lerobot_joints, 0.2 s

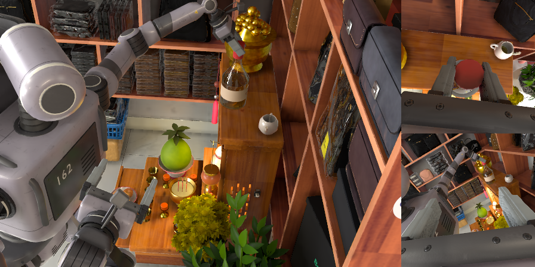R joints 61 34 -13 109 -54 75 -7, 358 -114 1265, -13 99 -7, 96 11 -26, 94. L joints 90 97 -66 58 -87 76 -27, 347 774 1079, 61 16 -78, 23 -97 -1, 39. Torso joints 354. Camera 681 -650 1913, -24 72 -65, 94 35 4
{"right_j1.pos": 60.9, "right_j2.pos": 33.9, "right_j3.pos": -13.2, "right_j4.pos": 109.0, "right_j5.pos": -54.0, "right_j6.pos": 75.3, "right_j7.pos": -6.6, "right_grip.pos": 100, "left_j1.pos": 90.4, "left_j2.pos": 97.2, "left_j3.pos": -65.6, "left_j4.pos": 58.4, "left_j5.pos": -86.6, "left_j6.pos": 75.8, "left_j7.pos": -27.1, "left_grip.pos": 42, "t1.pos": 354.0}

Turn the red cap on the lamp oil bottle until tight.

{"right_j1.pos": 60.9, "right_j2.pos": 33.8, "right_j3.pos": -13.2, "right_j4.pos": 109.0, "right_j5.pos": -54.0, "right_j6.pos": 75.3, "right_j7.pos": -6.6, "right_grip.pos": 100, "left_j1.pos": 90.5, "left_j2.pos": 96.2, "left_j3.pos": -65.2, "left_j4.pos": 56.2, "left_j5.pos": -85.8, "left_j6.pos": 77.1, "left_j7.pos": -30.1, "left_grip.pos": 63, "t1.pos": 353.9}
